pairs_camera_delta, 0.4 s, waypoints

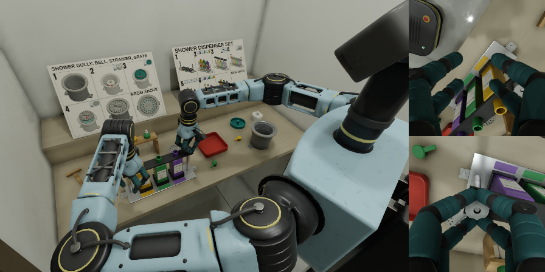R -66 48 894, -5 75 66, -71 44 -55, 0, tips 19 -6 130, 19 6 130, -19 7 130, -19 -7 130. L -235 153 724, -6 74 66, -90 -33 29, 31, tips 18 23 131, 19 -24 131, -19 -25 131, -19 24 131. Base. Camera 778, 6 -75 -66

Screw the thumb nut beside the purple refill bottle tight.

R: position x=+0 y=-2 z=+0 rotation rx=-3.9 ry=+50.1 rz=+44.3 grip=+1 thumb thumb_x=+0 thumb_y=+7 thumb_z=-3 index index_x=+0 index_y=-11 index_z=-5 middle middle_x=+0 middle_y=-10 middle_z=-5 ring ring_x=+0 ring_y=+10 ring_z=-4 | L: position x=+0 y=+0 z=+0 rotation rx=+0.0 ry=+0.0 rz=+0.1 grip=+1 thumb thumb_x=+0 thumb_y=+0 thumb_z=+0 index index_x=+0 index_y=+0 index_z=+0 middle middle_x=+0 middle_y=+0 middle_z=+0 ring ring_x=+0 ring_y=+0 ring_z=+0 | base forward=+0 left=+0 turn_left=+0.0
